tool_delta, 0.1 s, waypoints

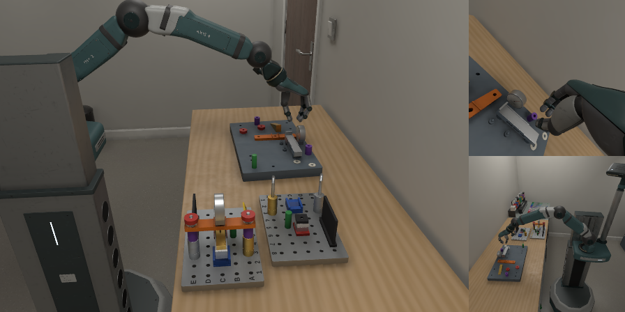R 185 439 1102, 4 100 -4, 99 -3 12, 14, tips 15 32 125, 21 62 126, 4 62 125. Base. Camera 596, -1 46 89, 100 2 0

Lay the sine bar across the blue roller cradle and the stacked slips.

R510500529500501500522t500489500i500511500m500511500 B501500500
